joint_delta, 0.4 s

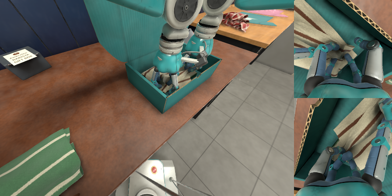R joints 60 36 -68 82 69 -80 27, 492 -174 40, 1 1 -100, 88 48 1, 1, tips 0 -1 119, 96 0 109, 0 13 123, 16 0 92. L joints 77 4 -88 67 -100 73 -76, 409 -60 35, -2 0 -100, -90 -43 2, 61, tips 0 43 123, 21 0 123, 0 -31 123, -15 0 121. Torso joints 500. Base. Head 0 52. Camera 151 0 286, 61 0 -79, 0 -100 0

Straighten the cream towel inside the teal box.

R500500500500500500500511t500493502i501500499m500504500r500500500 L500500500500500500500501t500499500i502500501m500500500r490500502 B500500500
